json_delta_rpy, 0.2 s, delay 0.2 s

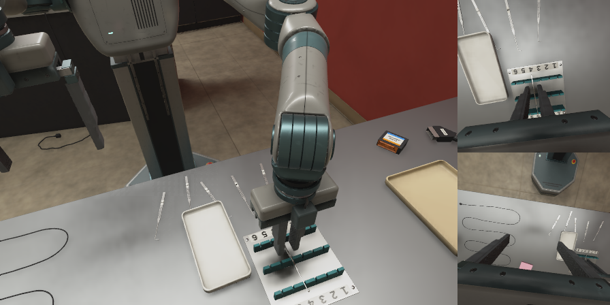R 645 -166 258, 0 0 -100, 0 100 0, 128. L 805 174 34, 0 0 -100, 1 100 0, 20. Camera 1057 7 548, -71 19 -68, 31 95 -6

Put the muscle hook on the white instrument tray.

{}
